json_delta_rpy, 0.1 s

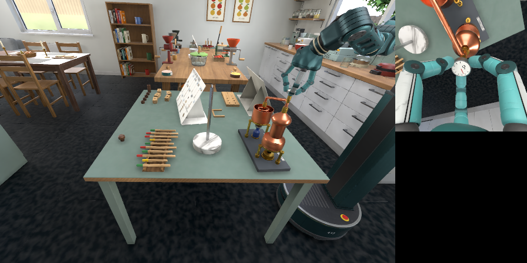R 601 260 371, 8 -8 -99, -63 77 -11, 25, tips 0 -21 151, 19 11 151, -17 10 150. Base. Camera 893 925 594, 9 -82 -57, -99 -13 4

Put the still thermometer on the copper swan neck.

{"arm": {"grip": 0.09, "thumb": {"thumb_x": 0.0, "thumb_y": -4.2, "thumb_z": 1.6}, "index": {"index_x": 5.6, "index_y": 3.1, "index_z": 2.6}, "middle": {"middle_x": -5.1, "middle_y": 2.1, "middle_z": 2.1}}}
